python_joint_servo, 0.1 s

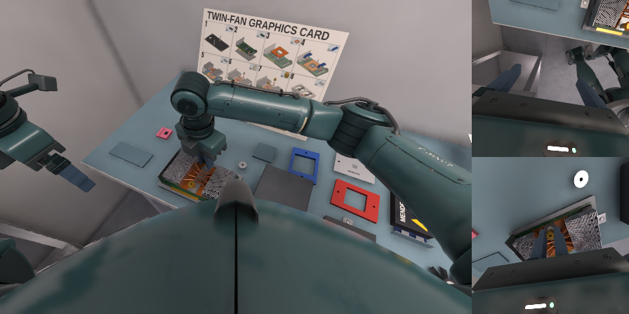R joints 69 1 -80 89 68 -99 120, 389 79 56, 0 1 -100, -59 -81 -1, 15. L joints 112 87 -102 137 -82 96 -158, 290 322 168, 0 0 -100, -47 -88 0, 110. Torso joints 361. Base. Head 0 54. Camera 102 0 476, 58 0 -81, 0 -100 0
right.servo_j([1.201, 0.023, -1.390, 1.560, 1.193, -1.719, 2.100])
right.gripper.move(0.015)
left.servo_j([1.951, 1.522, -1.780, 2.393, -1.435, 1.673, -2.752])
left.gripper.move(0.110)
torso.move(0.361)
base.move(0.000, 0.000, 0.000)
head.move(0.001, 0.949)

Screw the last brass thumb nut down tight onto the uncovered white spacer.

right.servo_j([1.158, 0.014, -1.341, 1.560, 1.152, -1.763, 2.562])
right.gripper.move(0.010)
